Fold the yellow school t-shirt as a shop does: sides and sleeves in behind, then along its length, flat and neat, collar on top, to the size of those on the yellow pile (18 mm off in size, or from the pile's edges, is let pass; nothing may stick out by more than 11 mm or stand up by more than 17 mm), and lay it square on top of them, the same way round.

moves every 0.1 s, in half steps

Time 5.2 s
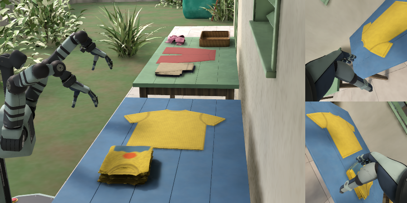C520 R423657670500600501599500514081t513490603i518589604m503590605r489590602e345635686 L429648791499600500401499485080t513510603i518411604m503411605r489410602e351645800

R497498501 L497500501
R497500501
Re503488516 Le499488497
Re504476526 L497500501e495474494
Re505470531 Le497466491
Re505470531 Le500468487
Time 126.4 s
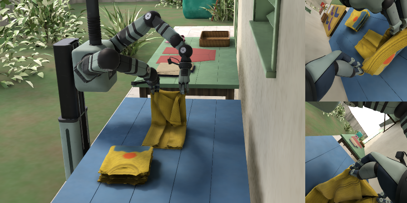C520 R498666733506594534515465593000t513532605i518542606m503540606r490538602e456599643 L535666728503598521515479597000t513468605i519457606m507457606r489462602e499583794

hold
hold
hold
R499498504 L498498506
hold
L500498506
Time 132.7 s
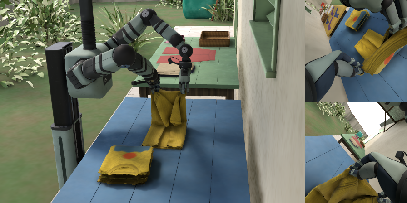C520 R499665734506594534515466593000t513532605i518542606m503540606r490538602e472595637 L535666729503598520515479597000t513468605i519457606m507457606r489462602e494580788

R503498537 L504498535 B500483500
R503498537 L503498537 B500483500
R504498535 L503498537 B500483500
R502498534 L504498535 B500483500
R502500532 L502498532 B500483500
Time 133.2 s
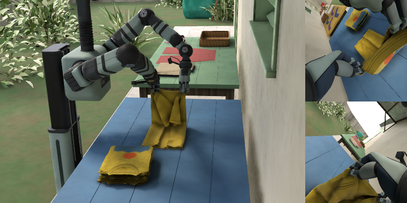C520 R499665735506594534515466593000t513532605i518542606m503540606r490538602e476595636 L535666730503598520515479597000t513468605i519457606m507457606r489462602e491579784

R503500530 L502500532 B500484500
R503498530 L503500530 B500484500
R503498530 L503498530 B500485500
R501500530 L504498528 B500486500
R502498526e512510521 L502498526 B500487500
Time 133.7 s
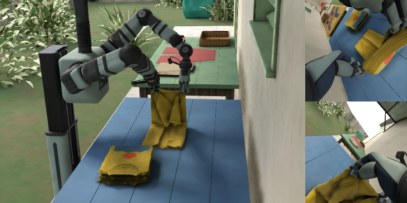C520 R499665735506594534515466593000t513532605i518542606m503540606r490538602e478595636 L535666730503598521515479597000t513468605i519457606m507457606r489462602e489578780

R503498524500500500500 L502498526 B500487500
R501500523 L501498523 B500488500
R500498521 L500498521 B500489500
R500498519 L500500519 B500490500
R501498517 L501498517 B500491500
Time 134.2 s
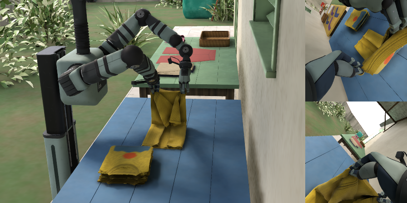C520 R499665735505594534515466593000t513532605i518542606m503540606r490538602e479596635 L535666730503598521515479597000t513468605i519457606m507457606r489462602e487578777

R500500515 L502498515 B500492500
R500500513 L500498513 B500493500
R499498510 L499498510 B500495500
R498498508 L498498508 B500496500
R498498506 L498500506 B500497500
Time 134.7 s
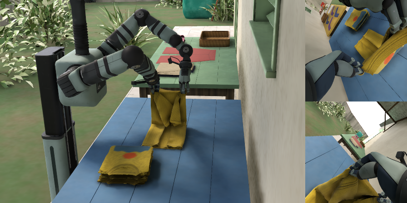C520 R499665735505594534515466593000t513532605i518542606m503540606r490538602e480596634 L535666730503598521515479597000t513468605i519457606m507457606r489462602e486578776

hold
L498498499
hold
hold
hold
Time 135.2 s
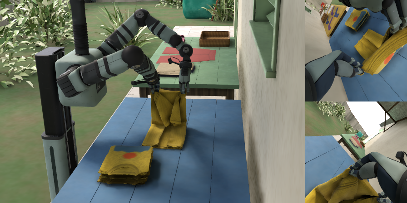C520 R499665735506594534515466593000t513532605i518542606m503540606r490538602e480596634 L536666730503598521515479597000t513468605i519457606m507457606r489462602e485578775

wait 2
R496502492 L496502492
R495504484 L495504484
R495506477 L493506477503500499500
R493506475 L493506475
R492510472502500501500 L492508472503500499500
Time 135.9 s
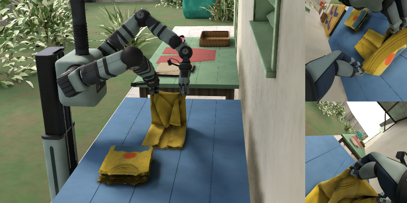C520 R498667731506594534515466593000t513532605i518542606m503540606r490538602e479596631 L535667726504598522515478596000t513468605i519457606m507457606r489462602e486579773

R493512470 L493512470502500501500
R494514467 L492514466504500501500
R492514466 L492516464504500499500
R492518464 L491518463
R491520462503500499500 L489520461503500499500
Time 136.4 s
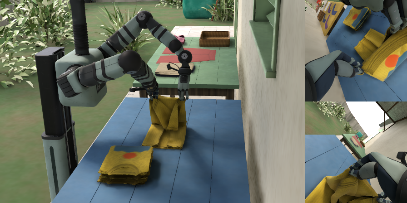C520 R497671722505594535515465592000t513532605i518542606m503540606r490538602e477599624 L533672717504597524515475596000t513468605i519457606m507457606r489462602e489580766

R491522462 L491522462504500499500
R491524462 L492524460504500499500
R491528462 L492528460503500499500
R491532462 L491532462503500499500
R491534462502498501500 L491534462505500497500
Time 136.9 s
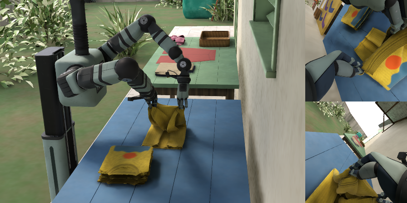C520 R495678712506593536515464592000t513532605i518542606m503540606r490538602e475604615 L532679707504596528515472595000t513468605i519457606m507457606r489462602e493584757

R493536462 L491534462505500497500
R493536462e489534467 L492536460504500499500
R491536462e487534469 L491536462504500499500
R491536462501502498500e486528472 L491536462504500499500
R491534463 L491534463504500499500
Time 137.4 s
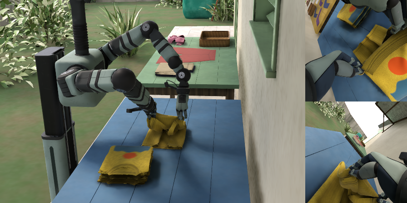C520 R493688702506593537514463592000t513532605i518542606m503540606r490538602e472612607 L530689697505595532515467593000t513468605i519457606m507457606r489462602e496590746

R492532466503500499500 L491532463505500497500
R492532466 L491532463505500497500
R494532467 L492530466504500499500
R493530468 L493528468504500499500
R494528471 L493528470504500499500
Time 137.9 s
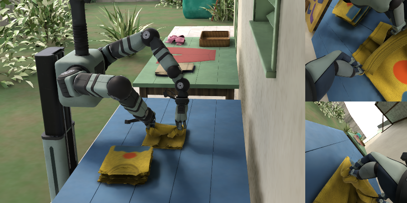C520 R492697693506592538514462591000t513532605i518542606m503540606r490538602e468617602 L528697687505593537515463592000t513468605i519457606m507457606r489462602e496597735

R494526473502500501500 L494526473505500497500
R493524477 L493524477
R494522479 L494522479503500499500
R495518482501500498500 L493520481504500499500
R495518484503500499500 L495516484
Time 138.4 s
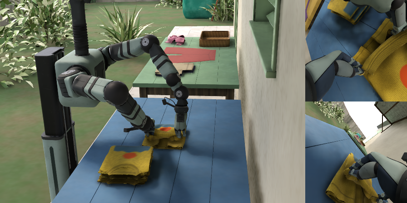C520 R490703686506592539514460591000t513532605i518542606m503540606r490538602e465621598 L527704680506591540514459590000t513468605i519457606m507457606r489462602e496604727

R496516486 L496514486503500499500
R497512489 L495510488
L495506494
L498500499500500500500
hold
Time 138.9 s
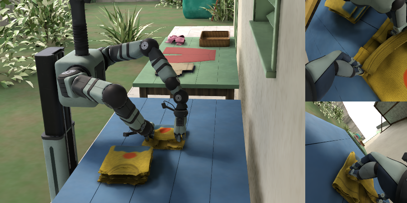C520 R490705683506591540514459590000t513532605i518542606m503540606r490538602e464623597 L526706678507591542514458590000t513468605i519457606m507457606r489462602e495606724

R497500501
hold
R498500499 L498500499
R496498499 L497500497
R497498497 L497498495
R495500494 L498498493
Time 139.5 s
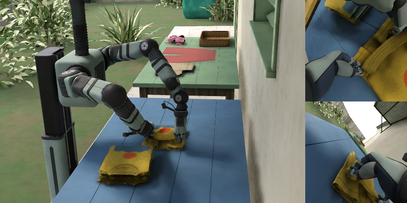C520 R490705683506591540514459590000t513532605i518542606m503540606r490538602e464623597 L526706677507591542514458590000t513468605i519457606m507457606r489462602e495607723

R495500494 L496498492
R495498494 L496498492
R497498497 L497498495
R497500497 L497500497
hold
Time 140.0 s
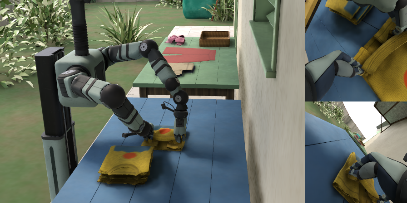C520 R489706681506591540514459590000t513532605i518542606m503540606r490538602e463622596 L526706675507591542514458590000t513468605i519457606m507457606r489462602e494608722

hold
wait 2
R497498501498500499500t504529485i497483492m501492495r499503500 L498498499497500501500t504469484i497517492m497509495r500498501
R498498499496500501500t501508496i499502500m500508500r498515502 L499498497496500501500t502485493i499505497m497500498r499490501
R499498497491500501500t500484500i500522501m500524500r497529501 L497496497491500501500t500505498i499490500m498489499r499483501
R499498497489500501500t500473500i500525500m502529499r499528500 L497496497489500501500t500514499i499486500m500488500r499483500
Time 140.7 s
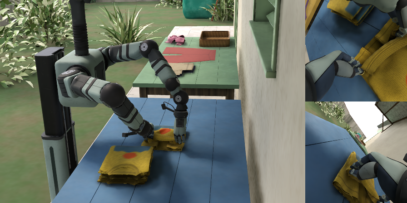C520 R489706680506593537514462591002t513533604i518548607m502548606r488551604e463621596 L526706674506592539515461591000t513467604i519454606m503454605r489454603e495608723

R497496497489500501500t500469500i499524499m502524499r502521498 L499496497487500500500t500516500i499484500m500486500r501488500
R497494495487500502500t500482500i499516498m502515499 L497496497487500502500t500512500i499490499r501493499
R497494497484500503500t500494500i499507499m501506500r502505499 L497494497484500503500t500504500i500496499m500496500
R498494499484500503500m500502500e505480506 L498492499484500503500
R498492499485500502500t500501500 L499490504482500503500i500501500r500499500
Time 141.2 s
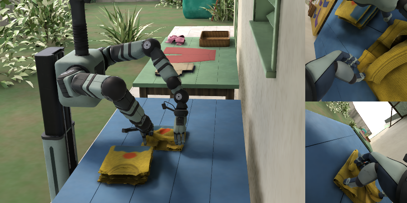C520 R489705679504597526515474595054t513506605i517573605m504573605r490572602e464615598 L526705672504596527515473595027t513481604i518440605m503441605r489441602e498607729

R498490499484500503500 L496484505482498503500
R497486501482500503500 L496476507483496501500e513494544
R497480501482500503500 L498468508483496501500
R497474503482500503500 L496466511483496501500
R499472504482500503500 L496468511485494502500
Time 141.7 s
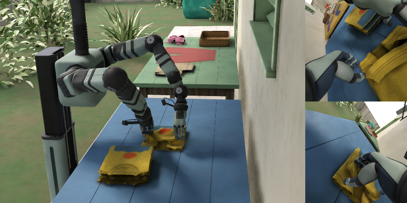C520 R488701678502599513515487598054t513506605i517572605m503573605r490572602e465607602 L525700673502599513513487598027t513481604i517441605m503441605r489441602e500604740

R499472504482500503500 L497470516487492502500
R501474504483500501500 L496472520489492501500
R503476505485500502500 L497474522491490501500
R502478507487500502500 L499476523493490502500
R502478507489500503500 L499478525496490501500
